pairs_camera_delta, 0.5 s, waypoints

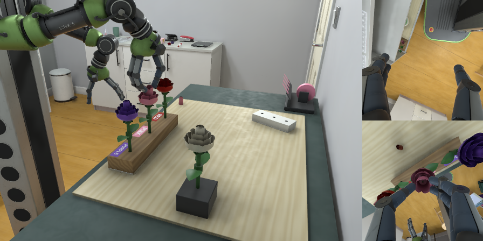R -96 -103 839, 0 91 42, -74 28 -61, 26, tips 0 -23 146, 12 20 147, -12 21 147. L -328 -94 1248, 15 90 42, -99 13 7, 126, tips 0 75 145, 12 -74 147, -12 -74 147. Base. Camera 1308, 0 -91 -42

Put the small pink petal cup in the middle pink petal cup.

R: position x=-1 y=+6 z=+3 grip=-15 thumb thumb_x=+0 thumb_y=+5 thumb_z=-1 index index_x=+0 index_y=-3 index_z=-1 middle middle_x=+0 middle_y=-4 middle_z=-1 | base forward=+0 left=+0 turn_left=+0.0
